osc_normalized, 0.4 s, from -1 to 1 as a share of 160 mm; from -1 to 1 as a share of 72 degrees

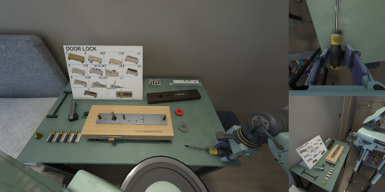R 489 -222 24, 0 0 -100, 98 20 1, 46. Base. Head 22 48. Camera 229 29 536, 62 25 -74, 37 -93 0

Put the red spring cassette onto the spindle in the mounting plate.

[-0.001, 0.077, 0.165, -0.002, 0.002, -0.012, 0.24, 0.000, 0.000, 0.000, 0.000, 0.000]
